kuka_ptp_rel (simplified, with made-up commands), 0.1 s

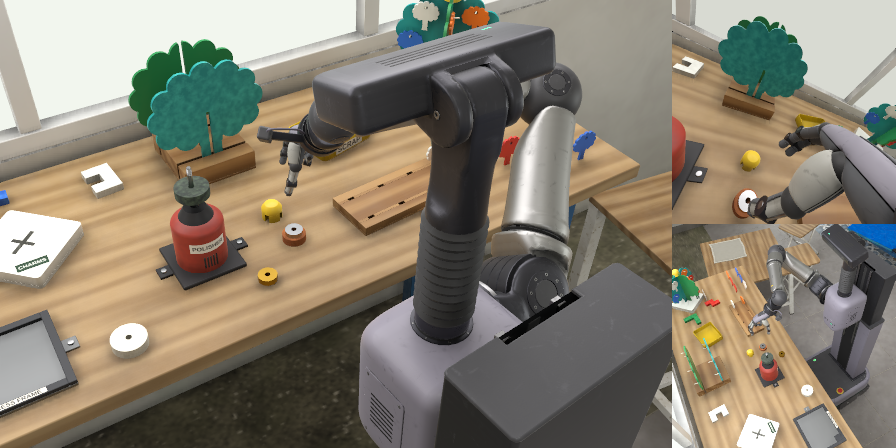R joints 139 45 64 120 -96 -77 111, 480 -78 138, 16 26 -95, 85 -53 0, 64, tips 12 1 104, 20 77 105, 5 77 105, -8 33 55. Torso joints 604. Base. Camera -339 426 853, 61 -45 -65, -59 -81 0

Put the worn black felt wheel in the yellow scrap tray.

PTP_REL {A1 0.48, A2 -2.79, A3 1.32, A4 -3.66, A5 2.50, A6 -0.29, A7 -1.42}
GRIP(63.4)
